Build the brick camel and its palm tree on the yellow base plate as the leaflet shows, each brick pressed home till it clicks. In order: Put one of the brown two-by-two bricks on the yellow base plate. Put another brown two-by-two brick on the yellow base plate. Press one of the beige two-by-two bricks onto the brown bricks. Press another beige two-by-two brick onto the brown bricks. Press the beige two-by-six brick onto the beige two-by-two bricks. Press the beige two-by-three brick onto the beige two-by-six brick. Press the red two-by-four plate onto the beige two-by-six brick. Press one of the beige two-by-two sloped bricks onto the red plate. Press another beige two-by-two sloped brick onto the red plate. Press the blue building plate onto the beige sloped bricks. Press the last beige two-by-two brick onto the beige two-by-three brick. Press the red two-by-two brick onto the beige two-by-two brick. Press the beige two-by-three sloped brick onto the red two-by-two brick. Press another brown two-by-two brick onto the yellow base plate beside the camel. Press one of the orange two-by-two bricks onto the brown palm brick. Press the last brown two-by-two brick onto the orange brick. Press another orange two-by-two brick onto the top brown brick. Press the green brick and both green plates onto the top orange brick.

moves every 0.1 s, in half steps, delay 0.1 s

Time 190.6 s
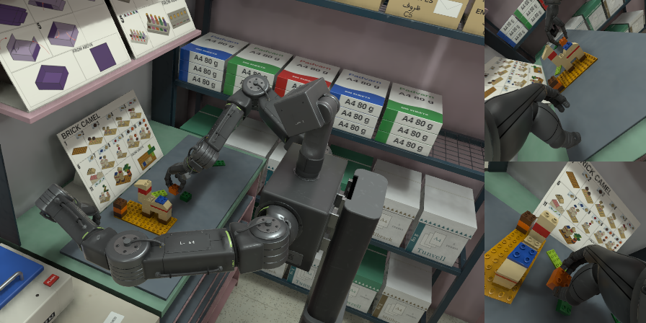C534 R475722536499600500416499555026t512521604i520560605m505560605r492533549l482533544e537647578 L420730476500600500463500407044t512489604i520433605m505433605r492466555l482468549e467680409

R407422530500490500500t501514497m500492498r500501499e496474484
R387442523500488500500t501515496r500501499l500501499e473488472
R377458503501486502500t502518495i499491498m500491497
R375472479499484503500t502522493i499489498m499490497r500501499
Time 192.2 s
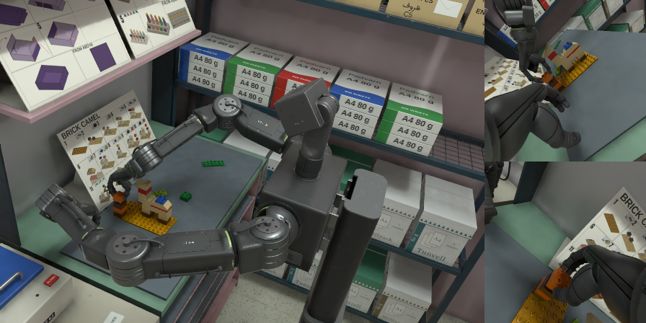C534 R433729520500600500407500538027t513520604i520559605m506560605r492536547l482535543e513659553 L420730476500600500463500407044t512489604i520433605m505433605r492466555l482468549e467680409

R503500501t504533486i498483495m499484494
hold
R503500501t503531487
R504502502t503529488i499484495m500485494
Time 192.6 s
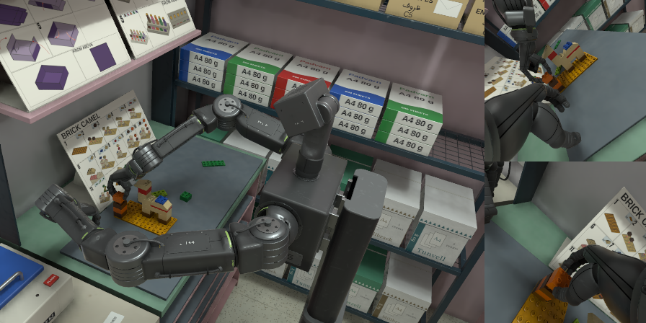C534 R433730520500600500407500538026t513521604i519560605m505560605r492536547l482535543e513659553 L420730476500600500463500407044t512489604i520433605m505433605r492466555l482468549e467680409

R504504502t502526490i499485496m500486495e499514503
R504506502t502523492i499488497m500489496e498522504
R504506502t501519494i499490498m500490497e501520506
R504506502t501517495i499491498m500492497
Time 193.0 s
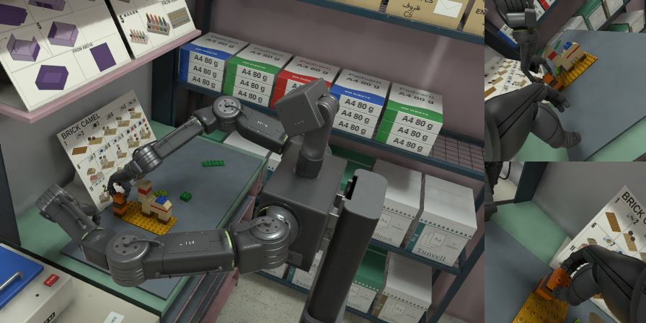C534 R433731520500600500407500538026t513521604i520560605m505560605r492536547l482535543e513661554 L420730476500600500463500407044t512489604i520433605m505433605r492466555l482468549e467680409

R503508501t501515496m500492498
R503514501t501514497i499492499
R503518501t501518495i499490498m500491497
R503522501t502524492i499488497m499489496
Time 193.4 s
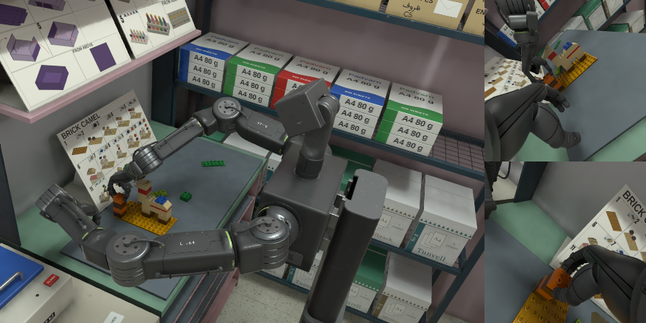C534 R433731520500600500408500538027t513520604i520559605m505560605r492536547l482535543e513662554 L420730476499600500463500407044t512489604i520433605m505433605r492466555l482468549e467680409

R503522501t502526491i499487496m499488496
Rt503529490i499486496m499487496
Rt503532487i498484495m500485495
Rt504533486i498483495
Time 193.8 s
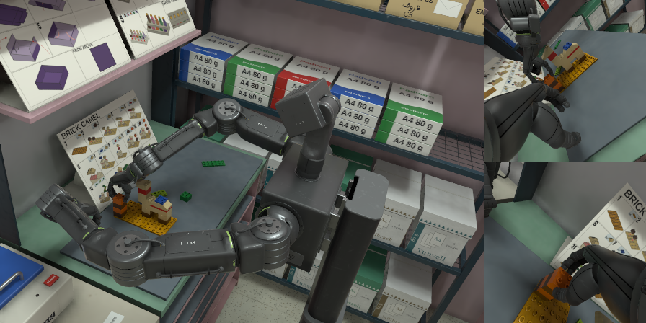C534 R433732520499600500408500538026t512521604i520559605m505559604r492536547l482535543e513663554 L420730476499600500463500407044t512489604i520433605m505433605r492466555l482468549e466680410

R504516502t504532487i498484495
Rt504531488
Rt502523492i499488497m499489496
R503512501t500508498i500496499m500496499
R503508501t500499500i500501500m500501500
R504504502t500499500i500501500
R504494502t500499500i500502500m500502500
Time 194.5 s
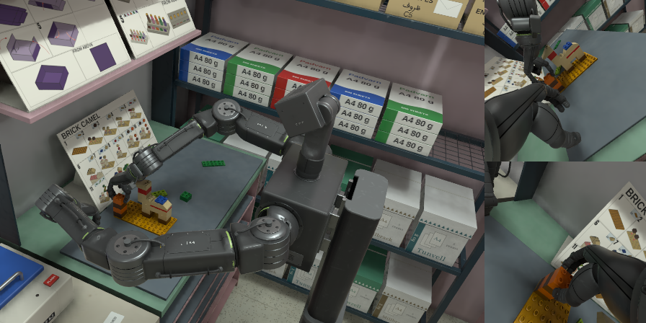C534 R433733520500600499407500538029t512519604i520560605m505560604r492536547l482535543e513664554 L420730476500600500463500407044t512489604i520433605m505433605r492466555l482468549e466680410

R505488502t500499500i500502500m500502500
R504484500t500494500i500505500m500505500r500499501l500499501
R504472500t500492500i500506500m500506500r500498503l500500502
R503456501t500494500r500499505l500499503
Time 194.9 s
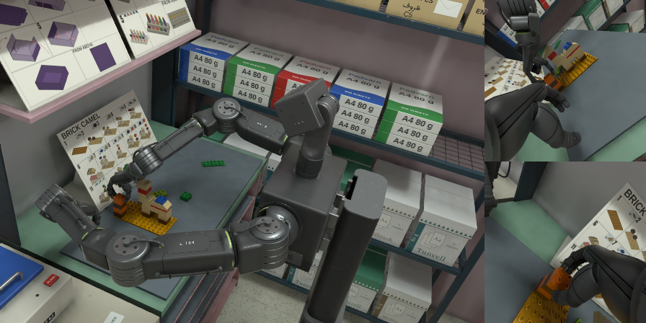C534 R433732520500600500407500538037t512515604i520564605m505564604r492535548l481535543e513663554 L420730476499600500463500407044t512489604i520433605m505433605r492466555l482468549e467680409

R503430501m500502501r500499504l501497504
R505410502l501498504e512452505
R518396511r500500502l500500502e520442514
R537400520500502500500r500500502l500500502e532440528
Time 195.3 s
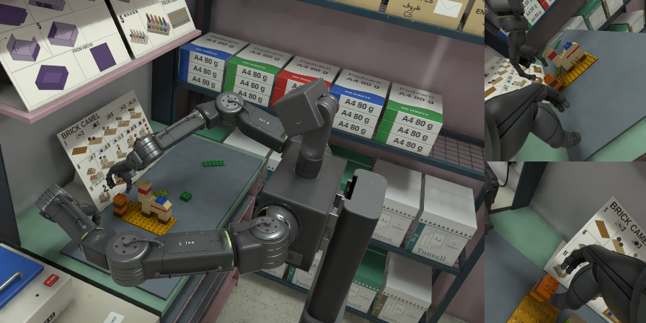C534 R433720520500600500407500538044t512511604i520568605m505567605r492534552l482533548e515658556 L420730476500600500463500407044t512489604i520433605m505433605r492466555l482468549e467680409

R566430539
R593470555500504500500r500500502
R608504565500504500500l500500501
R615526568502506499500e574496582
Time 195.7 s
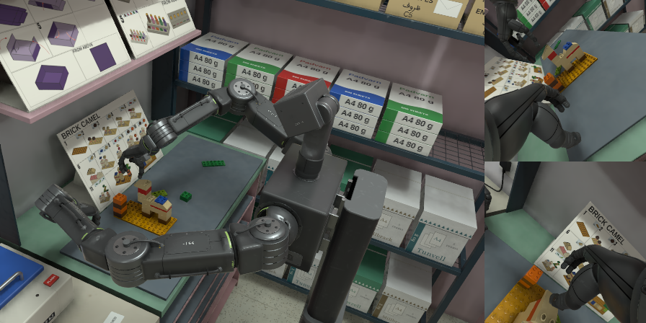C534 R444710527499600500408499539045t512510604i520568605m505567605r492534555l482532549e522649564 L420730476500600500463500407044t512489604i520433605m505433605r492466555l482468549e467680409

R614540567501506497500e576506577
R613548565e578514573
R610556564499504498500e577526567
R609562562499504498500e579530563
